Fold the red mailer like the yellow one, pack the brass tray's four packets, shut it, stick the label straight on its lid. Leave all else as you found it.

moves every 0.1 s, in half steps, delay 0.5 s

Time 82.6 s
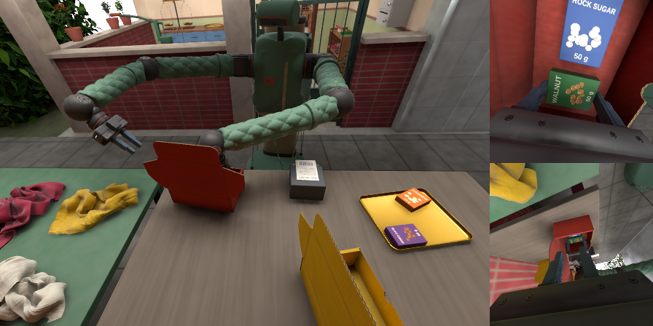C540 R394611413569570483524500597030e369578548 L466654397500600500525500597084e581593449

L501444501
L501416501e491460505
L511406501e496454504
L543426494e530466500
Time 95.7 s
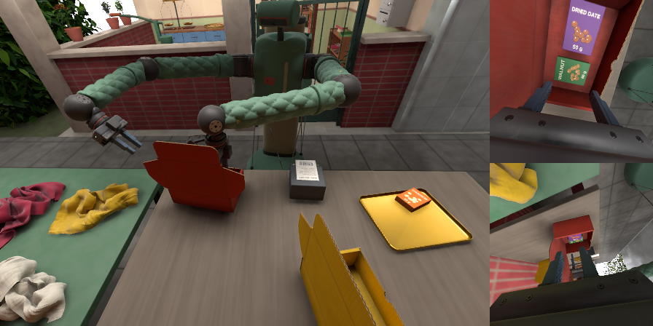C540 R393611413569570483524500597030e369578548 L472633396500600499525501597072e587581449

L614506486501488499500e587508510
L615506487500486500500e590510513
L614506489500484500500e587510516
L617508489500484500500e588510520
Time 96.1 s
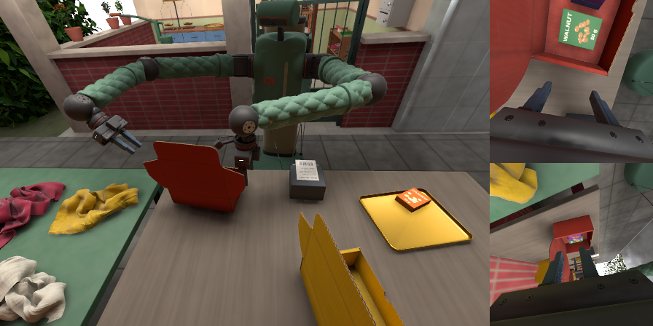C540 R394611413569570483524500597030e369578548 L495632392500600499524501597072e609581448

L617508489500484500500e585510523
L614506489500484500500e577512522
L612506490501484499500e575508526
L614508489500484500500e574510528
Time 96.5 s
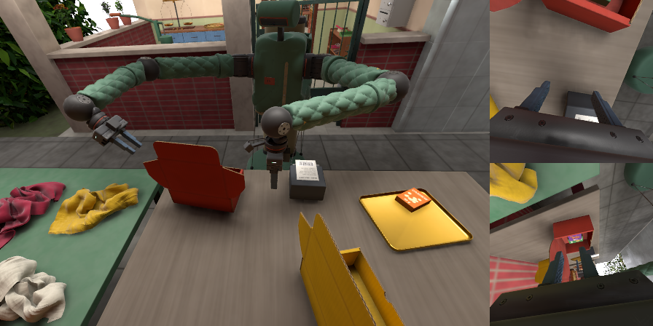C540 R394611413569570483524500597030e369578548 L519633389500600499516500599078e629582451

L612508490500484500500e569508529
L614508489500484500500
L614506489500484500500
L615508490500484500500
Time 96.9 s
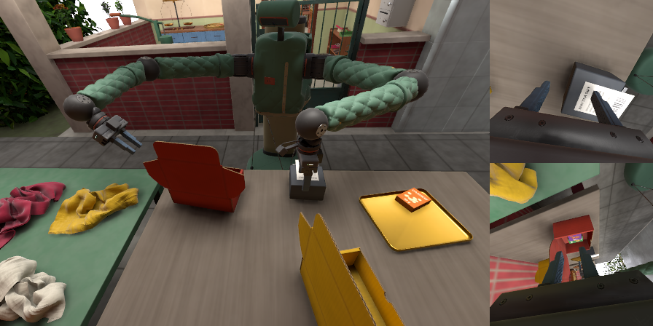C540 R394611413569570483524500597030e369578548 L545634386500600499503501600078e652584457

L612508490500484500500e556506533
L614506489500484500500e555506534
L611504488500484500500e552508534
L615508490501484499500e549512534
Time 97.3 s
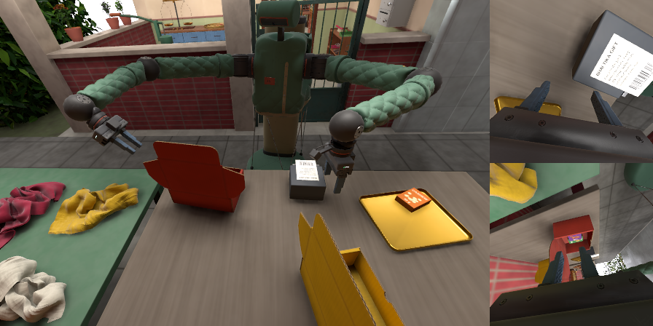C540 R394611413569570483524500597030e369578548 L566636383500600500493501600078e664585463

L615508490500484500500e545510532
L612508490500484500500e542506535
L611506488500484500500
L605506491499486499500
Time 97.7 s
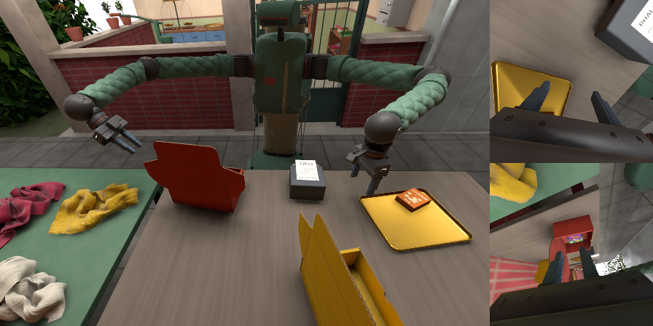C540 R394611413569570483524500597030e369578548 L590637381500600500481500598078e678587471

L595504492499488499500
L568504495500490500500
L531502499
L508502500
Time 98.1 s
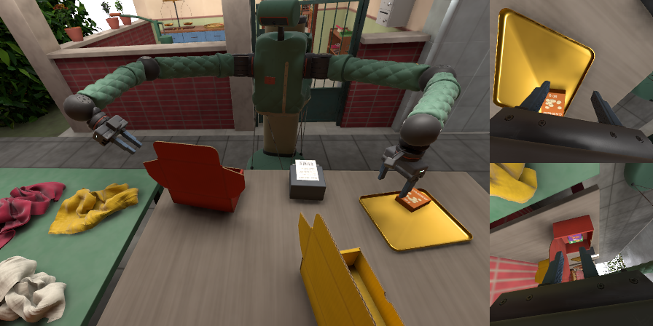C540 R394611413569570483524500597030e369578547 L614639378500600500470500595078e690588479

hold
hold
hold
hold
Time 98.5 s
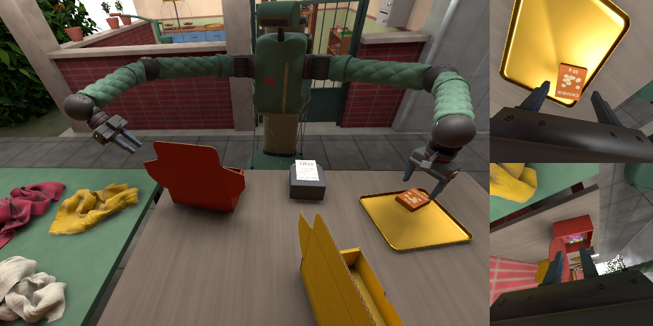C540 R394611413569570483524500597030e369579547 L633640376500600500461500592078e697591485

R498500504 L497498503
L496498504
R497500503
hold
R500500503
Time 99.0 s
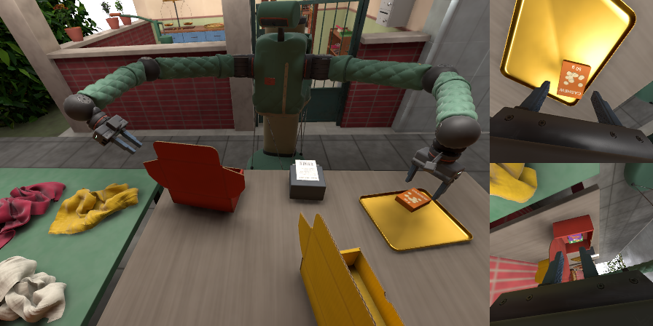C540 R394611413569570483524500597030e369579547 L634640376500600500461500592078e697591485

hold
L500512503
L501528501e497506497
L503544503e499506499
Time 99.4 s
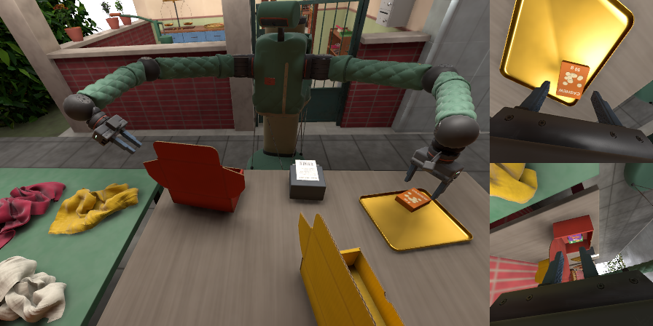C540 R393611413569570483524500597030e369579548 L633640376500600500461500592078e697591485

L503548503500500500495
L501546504
L499538501
L500522503
L500510503499500499495
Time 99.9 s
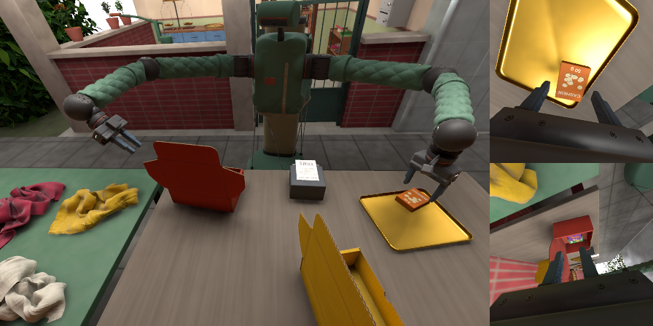C540 R393611413569570483524500597030e369579548 L634644376500600500461500592078e697591485

hold
L499500501500500500495
hold
L500498500499500501495
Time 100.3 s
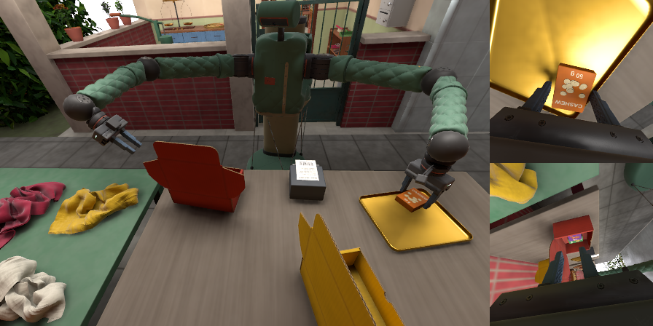C540 R393611413569570483524500597030e369579548 L634653377500600501461500592073e697594485

hold
L500498503500500500495
L500482503
L499456501
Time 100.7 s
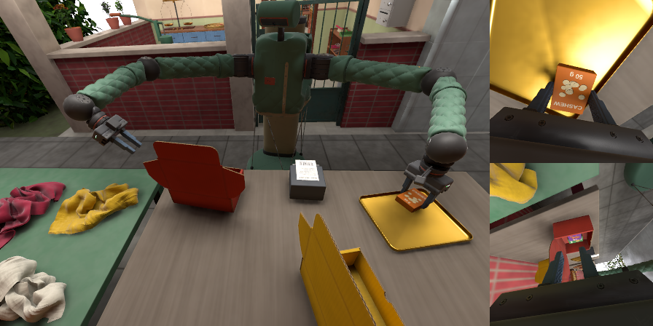C540 R393611413569570483524500597030e369579548 L634654377501600500460500592064e697594486

L490426504500502500505
L476408506e485466489
L449410509500506500500
L423434510500508500500
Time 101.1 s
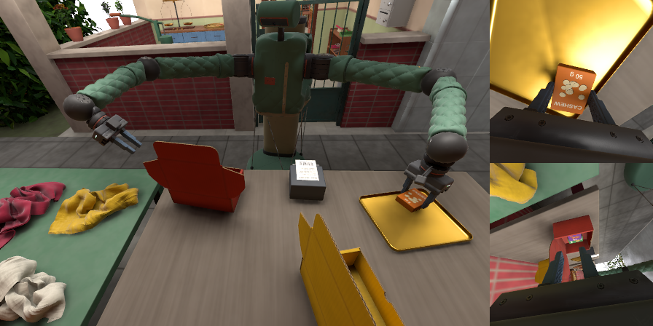C540 R393611413569570483524500597030e369579548 L634653377500600500460500592062e698594486

L402460514500512500500
L393482513500512500500e451486461
L390496516500512500500
L389500517500512500500
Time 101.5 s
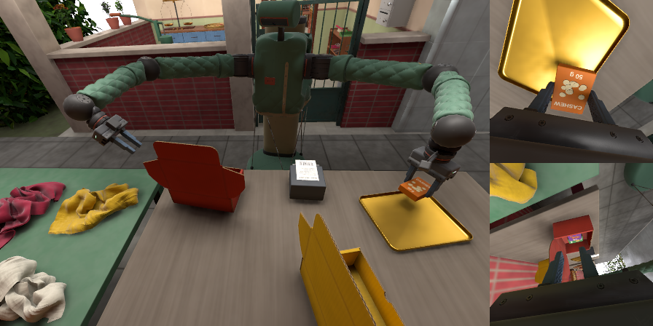C540 R393611413569570483524500597030e369579548 L630638377500600500462500592062e697590485

L390500516500512500500
L390502516500512500500e440496457
L390502516500512500500e434490457
L392500514500514503500e433490458
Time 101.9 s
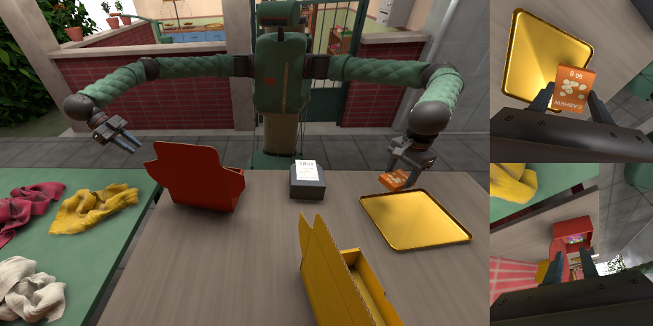C540 R393611413569570483524500597030e369579548 L610630379500600500469500595062e689586479

L392500514500514503500
L392500514500512500500
L390500516500512500500
L390500516499512501500e421496464
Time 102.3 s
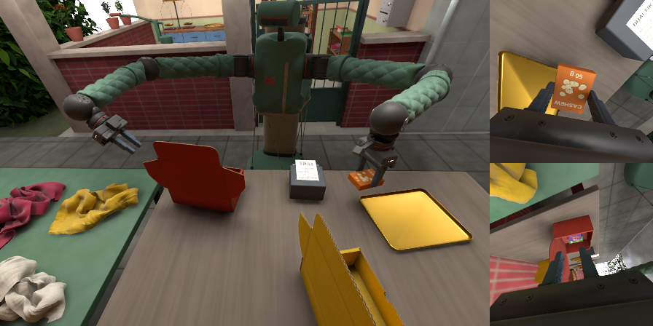C540 R393611413569570483524500597030e369579548 L587631382501600500478500597062e678585471

L390500516499512501500e417494465
L390500516500512500500e412496466
L392500514500512500500e414500470
L392502514500512500500e411500473
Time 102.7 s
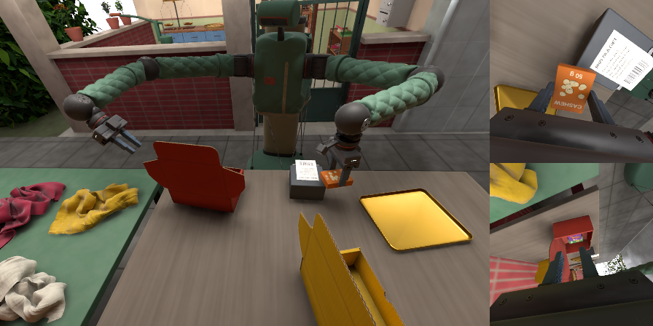C540 R393611413569570483524500597030e369578548 L563631385501600500487500599062e665583463

L393502516499512501500e409504474
L392500514499512501500e403500477
L395502515500512500500e400504480
L393500516500514500500e399502484
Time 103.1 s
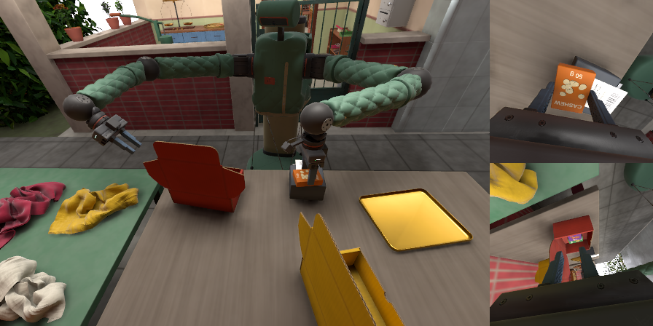C540 R393611413569570483524500597030e369578548 L540631388501600500496500600062e649582456

L392502514499514501500e396502486
L392500514499512501500e398502492
L390500516499512501500e393504495
L393500516499512501500e390506497
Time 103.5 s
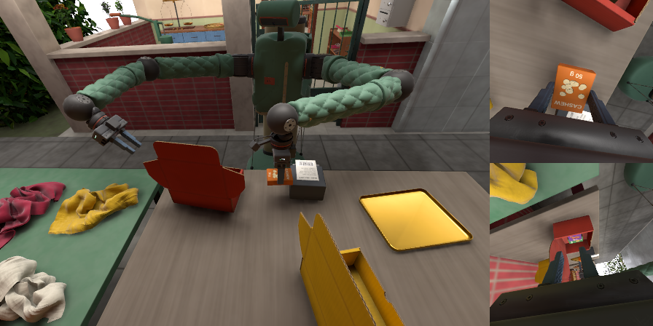C540 R393611413569570483524500597030e369578548 L517631391501600500505500600062e630581451

L395500515500512500500e391506505
L390500516500512500500e383510508
L410510514499510501500e402514508
L443526509499506501500e436518507
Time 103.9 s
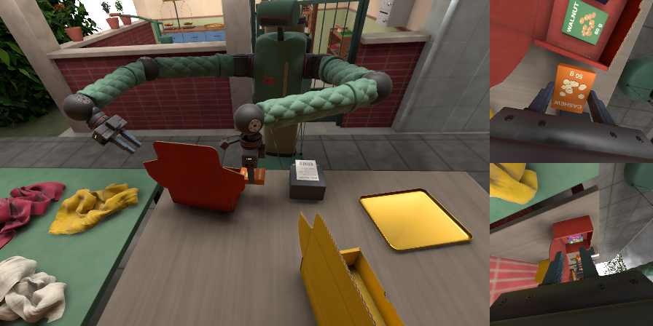C540 R393611413569570483524500597030e369578548 L494631394501600500514500599062e610581448

L476528503500504503500
hold
hold
hold
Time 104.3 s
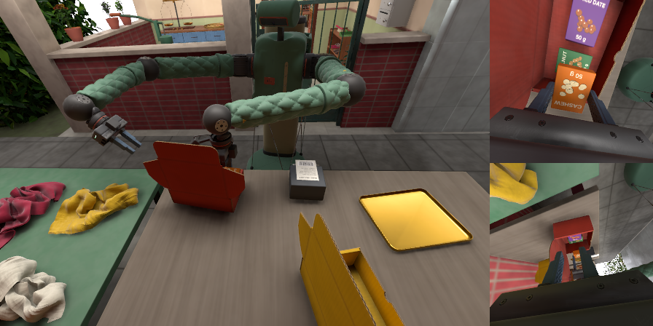C540 R393611413569570483524500597030e369578548 L471632396501600500523500597062e588581449

hold
hold
hold
R506498500 L506500500
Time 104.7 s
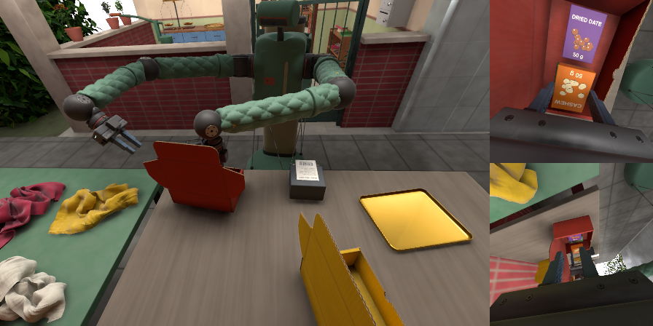C540 R393611413569570483524500597030e369578548 L465636397500600500525500597062e580584450

hold
L506500500
hold
hold
L501518501
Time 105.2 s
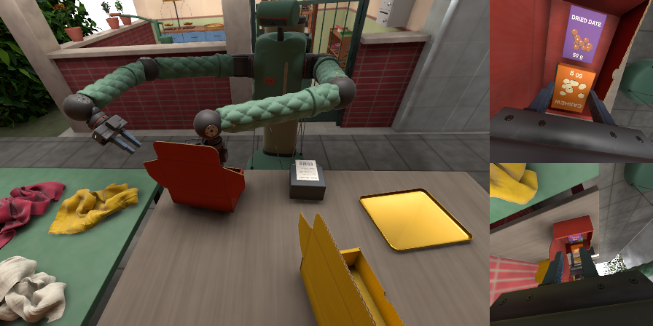C540 R393611413569570483524500597030e369578548 L465636397500600500525500597062e580584450

L501536501
R503500500 L503548503499498499500
L503542503
L503536503500500500500
L501528501
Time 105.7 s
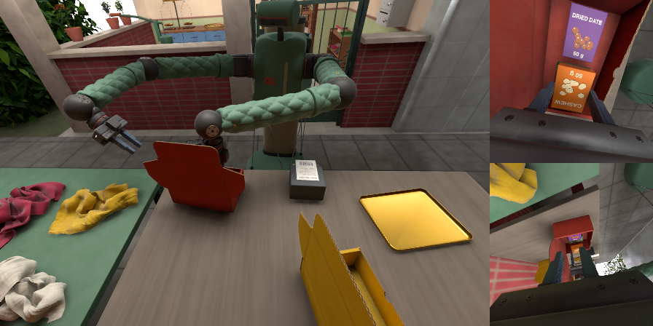C540 R393611413569570483524500597030e369578548 L466636397500600500525500597062e581584450

L501514501
L501508501500500500512
hold
hold
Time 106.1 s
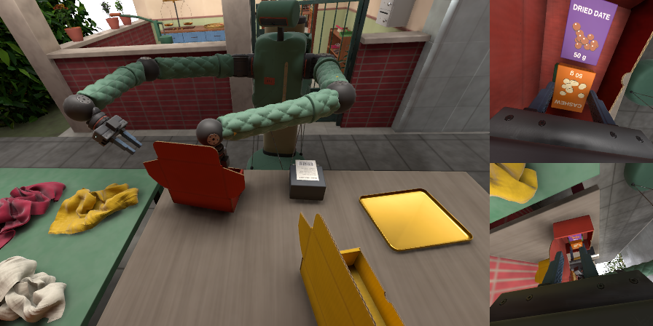C540 R393611413569570483524500597030e369578548 L466644397501600499524501597062e581588449

hold
L501494501
L503470503e491484502
L506446500e496472504
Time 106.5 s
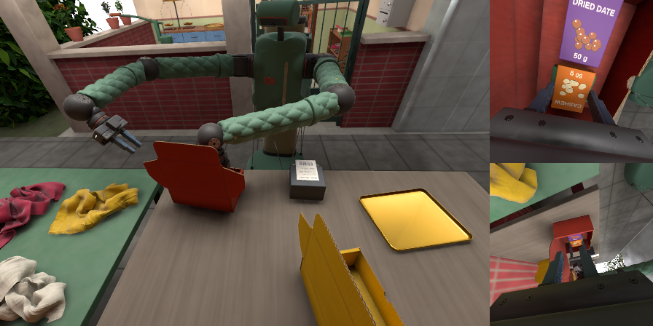C540 R394611413569570483524500597030e369578548 L466647397500600500525500597062e581590449

L520426498501500504500e514468501
L538426495502500509500e541476498
L569444486502500514500e580492493
L590466483505500517495e604506492
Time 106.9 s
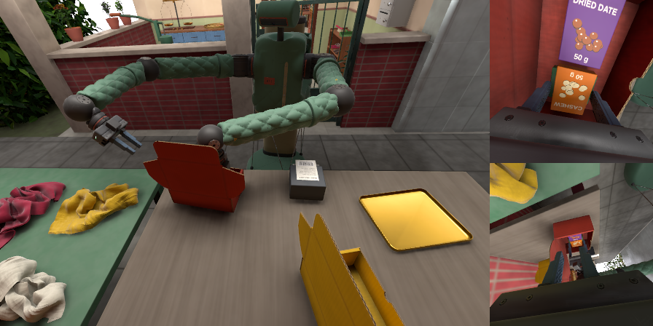C540 R393611413569570483524500597030e369578548 L466648397501600500525500597075e581591449

L600484479508500520500
L597482479507500523500
L593476472507500526495
L585470466507500531500e597532506
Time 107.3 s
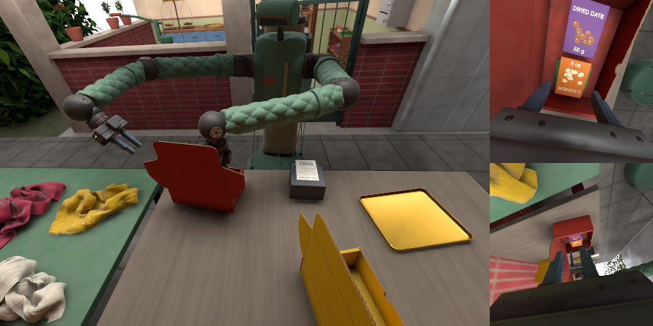C540 R394611413569570483524500597030e369578548 L469635396498600500525500597075e586584449

L572462454511500539495e579536507
R504500499 L558452445512500546500e559542506
R515502478501502501500 L544448438513500547500e537548505
R529502452503502500500 L527448438513500547500e511546501
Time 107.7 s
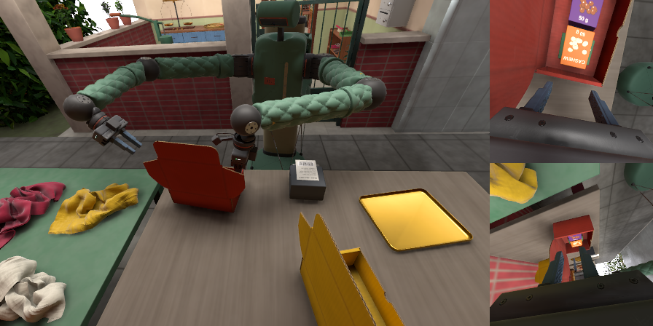C540 R393611413569570483524500597030e369578548 L488629392483599504525500597070e609586448

R543500426504500499500e557516408 L484460444514500539500e466532493
R547506415504500499500 L446476455511498527500
R543506423 L428490471509500516500
R532504446503502500500 L443498484505500509500
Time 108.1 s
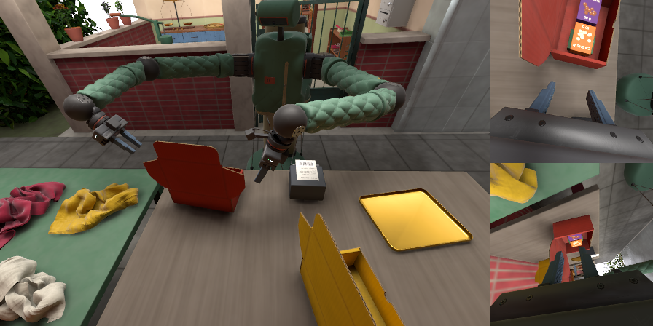C540 R394611413569570483524500597030e369578548 L503621383458590511525500597060e628593449

R520498471 L468498494
hold
L500500503
hold
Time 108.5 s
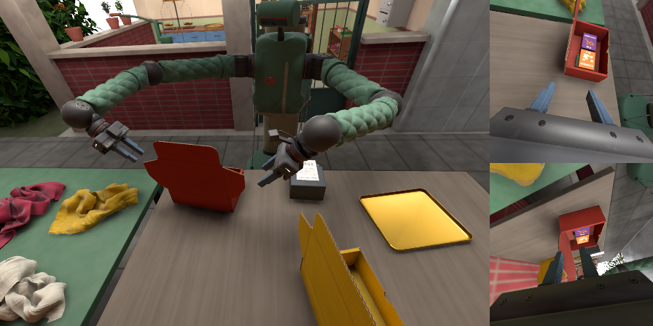C540 R402612396569570485524497597030e382581528 L499613370434573519525497597060e620600448

R501500501
hold
hold
R500500503 L500500503
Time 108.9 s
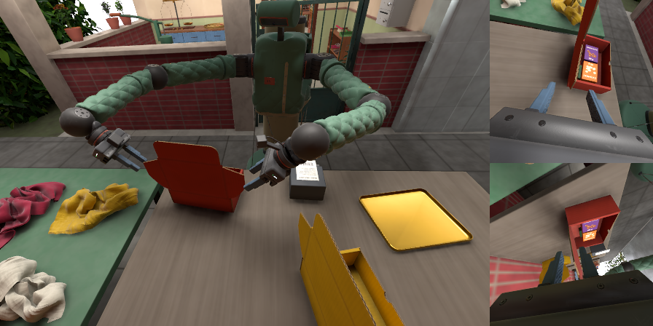C540 R405612391569571486525495597030e386581524 L494612368432571520525496597060e615600447

hold
hold
hold
R514510501 L491510505
R526522498 L480522508
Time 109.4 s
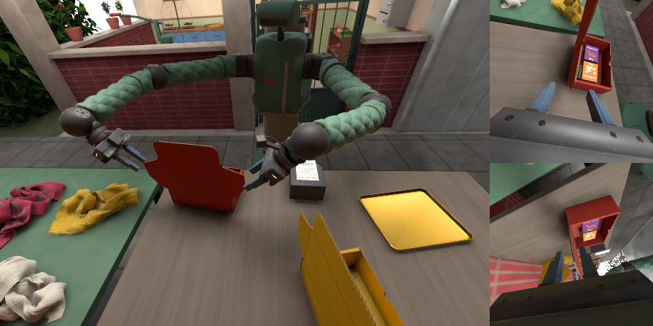C540 R405613391569571485525496597030e386581524 L494613368432571520525496597060e615600447

R533530495 L471532510
R534532496 L470534511500500500470e473512497
R533530497499500501500 L474530510
R526524498499498501470 L481522509500500500460
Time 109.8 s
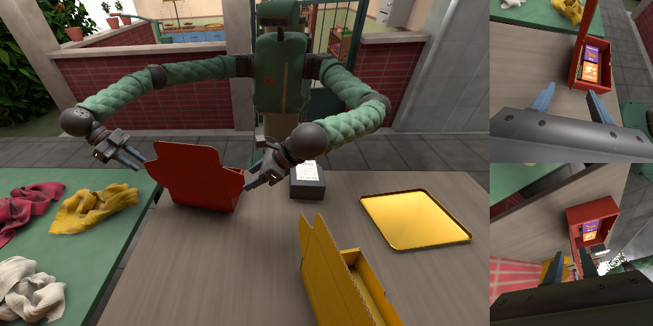C540 R405613391569571485525496597030e385582524 L493613368432571520525496597060e615601447

R517512498 L490514507501500501460
R508504500500500500500
hold
hold
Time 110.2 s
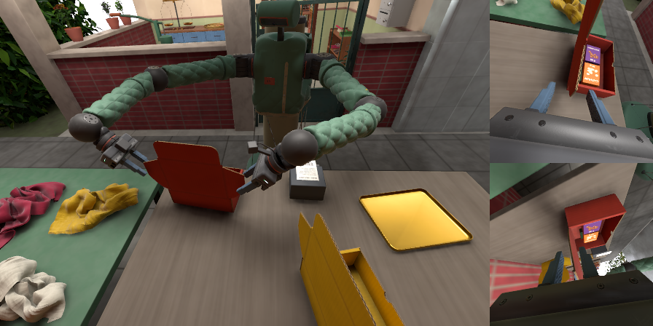C540 R411618390569571485525496597030e385584524 L488619370433571520525496597060e612603447

hold
R501500501500502500500 L503500503500498500500
R503498506500510500500 L503500506500490500500
R505498509500520500500 L502500509500480500500
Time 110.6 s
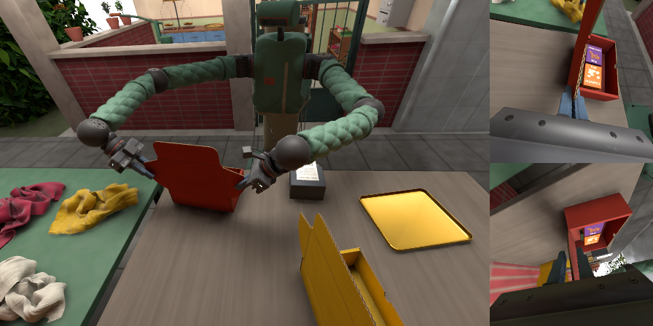C540 R414622389569571485524496597010e385586523 L485622371432571521525496597002e610604447

R506498513500536503500 L502500514499464499500
R510498518500550503500 L503500519499450499500
R515498519500558503500e453472573 L502500523499440499500e565472509
R516498518501562501500e464458565 L499500523500438497500e551454508
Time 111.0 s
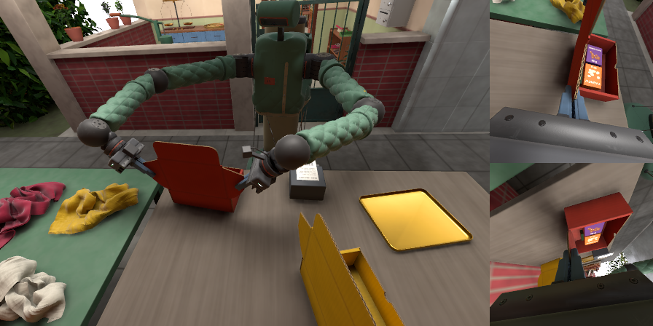C540 R414622389569571484527496596002e384586525 L485622371432571519522496597002e612604447

R518498516501564501500e476446554 L495500521500438497500e531444507
R519500515500562503500e489434542 L493500519500438497500
R519498512500558503500 L492500518500442497500
R521498511503556503500 L491500517502442496500
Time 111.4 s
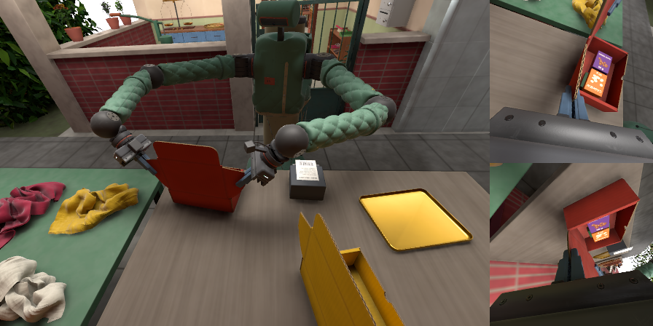C540 R415622392561572466552497585002e376584535 L485622374430571499495496600002e622604448

R521500505503554503500 L489500515502446496500
R521500505503550503500e548402481 L488500514500448497500
R521500502503548503500e554412473 L488500511500450497500
R521500502503548503500e544448468 L487500509500452497500
